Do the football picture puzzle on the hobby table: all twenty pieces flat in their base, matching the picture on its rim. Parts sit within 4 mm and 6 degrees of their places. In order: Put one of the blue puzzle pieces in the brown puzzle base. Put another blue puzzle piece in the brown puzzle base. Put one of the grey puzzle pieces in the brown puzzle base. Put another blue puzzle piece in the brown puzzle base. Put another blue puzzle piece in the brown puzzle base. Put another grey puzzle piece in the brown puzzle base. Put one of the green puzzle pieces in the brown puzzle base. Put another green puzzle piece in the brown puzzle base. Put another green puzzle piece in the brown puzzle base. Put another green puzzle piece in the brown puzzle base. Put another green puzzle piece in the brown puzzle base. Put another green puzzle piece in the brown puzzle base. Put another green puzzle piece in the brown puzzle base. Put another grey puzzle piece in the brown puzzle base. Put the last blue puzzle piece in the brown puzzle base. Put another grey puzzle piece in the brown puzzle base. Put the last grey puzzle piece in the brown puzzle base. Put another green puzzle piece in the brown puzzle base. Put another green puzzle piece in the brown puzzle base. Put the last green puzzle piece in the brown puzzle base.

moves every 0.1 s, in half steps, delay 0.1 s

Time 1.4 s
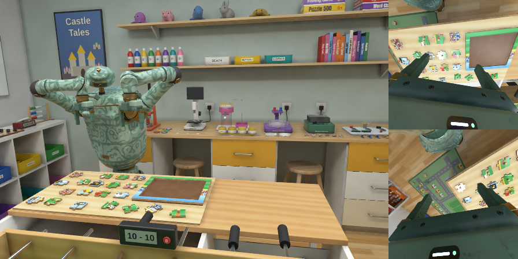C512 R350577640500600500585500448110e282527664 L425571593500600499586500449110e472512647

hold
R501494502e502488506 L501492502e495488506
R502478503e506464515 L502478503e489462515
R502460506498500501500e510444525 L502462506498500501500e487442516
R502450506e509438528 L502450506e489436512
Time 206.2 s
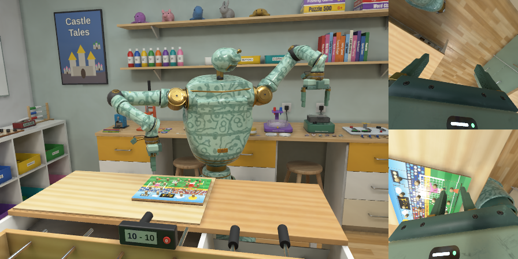C512 R445621585500600500476500597034e398540630 L648553606500600500599500516110e645487677

R404492509e506434547
R398488510e510440546
R396472512e513444547
R405462510
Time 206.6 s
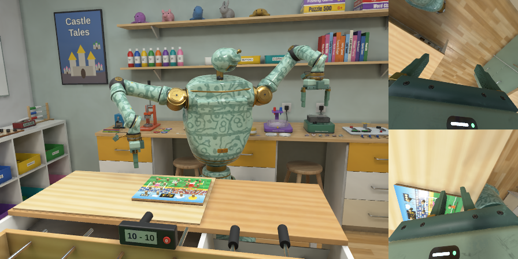C512 R423617587500600500476500597034e399524641 L648553606500600500599500516110e645487677

R418462508
R437470505
R458480503
R475490503
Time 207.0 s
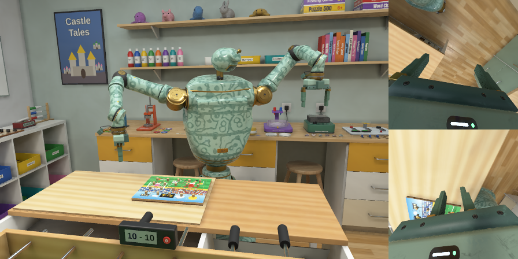C512 R407610588500600500477500597034e402516649 L648553606500600500599500516110e645487677

R490496502
hold
hold
R501500502
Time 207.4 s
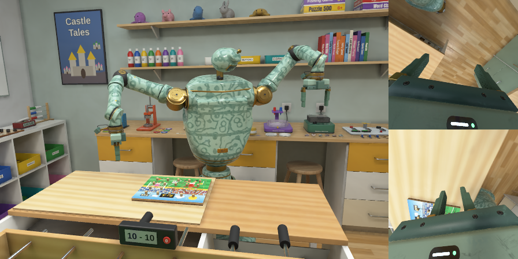C512 R405609588500600500477500597034e402515649 L648553606500600500599500516110e645487677

hold
hold
hold
hold
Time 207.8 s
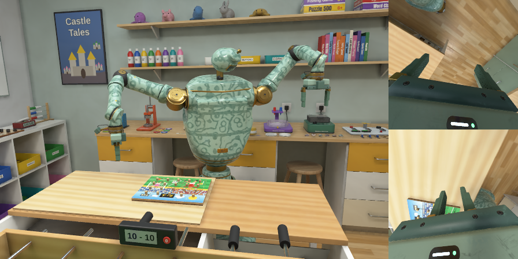C512 R405609589500600500477500597034e402515649 L648553606500600500599500516110e645487677

hold
hold
hold
hold
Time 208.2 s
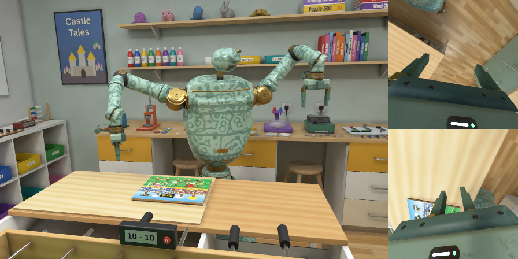C512 R405609589500600500477500597034e402515649 L648553606500600500599500516110e645487677

done
